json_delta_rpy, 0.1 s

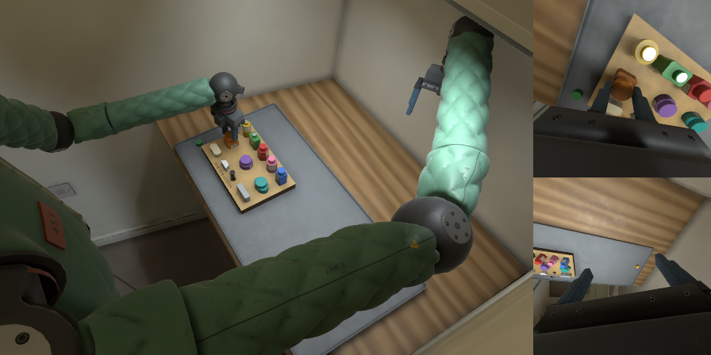R 974 -126 367, -24 -13 -96, 35 -93 3, 110. L 669 367 79, 0 -1 -100, 17 -98 1, 37. Camera 233 -410 1085, 34 46 -82, 79 -61 -1

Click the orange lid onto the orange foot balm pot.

{"right": {"position": {"x": 0.0, "y": 0.1, "z": 0.0}}, "left": {"position": {"x": 0.1, "y": -1.0, "z": -1.1}, "grip": 0.24}}
